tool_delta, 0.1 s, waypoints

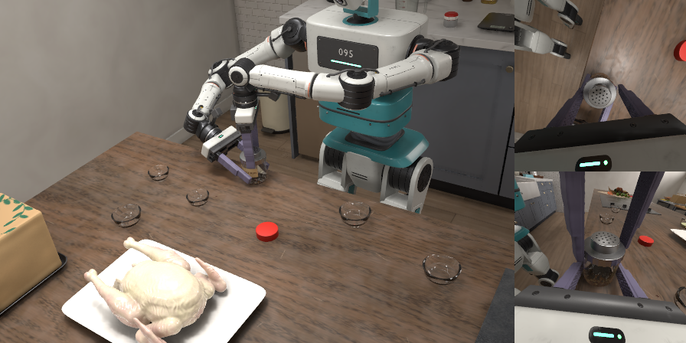R -87 865 1318, 70 41 -58, -64 0 -77, 71. L -91 808 1320, 0 100 0, -12 0 -99, 86. Base. Camera 892, -5 55 84, 100 10 0

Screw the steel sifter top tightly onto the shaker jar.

R500500499500499499490 L500500502500500500504 B501500500
